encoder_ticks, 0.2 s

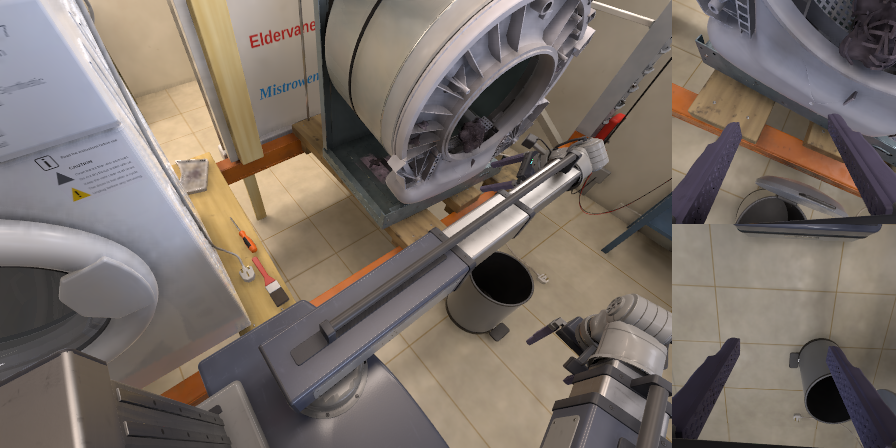R joints -15 29 1 0 -90 17, 468 -61 770, 0 0 -100, 5 100 0, 80. L joints 1 151 159 -42 -95 -62, 735 343 831, -10 66 -75, 87 42 25, 80. Torso joints 519. Camera 2 62 1461, 34 50 -80, 83 -56 0
1882,29,1,2047,1026,2246,80,2063,151,159,1575,966,1341,80,519

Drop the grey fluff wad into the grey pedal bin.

1881,30,2,2046,1024,2246,80,2064,154,161,1509,993,1246,80,519
